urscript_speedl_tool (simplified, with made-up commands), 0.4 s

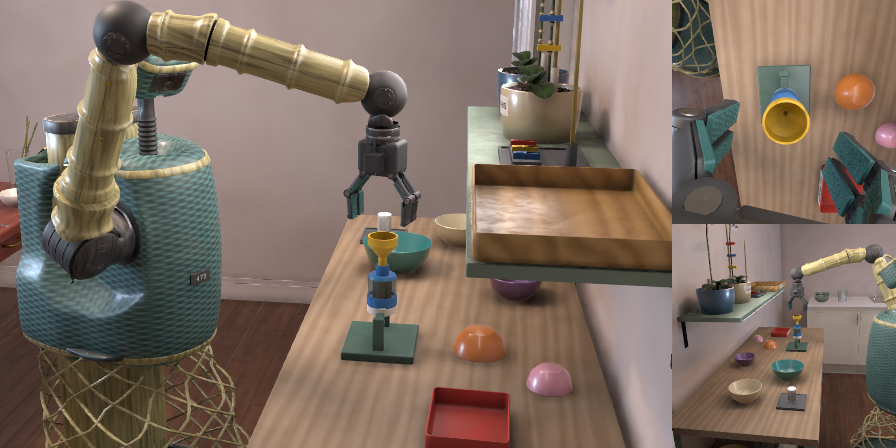R 88 488 1682, 0 100 0, 89 0 -45, 96. Camera 758, 0 29 96, 100 0 0

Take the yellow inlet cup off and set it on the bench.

speedl(in_tool([0.006, 0.000, 0.041, 0.00, 0.00, 0.00]), a=5)
rq_move(67)
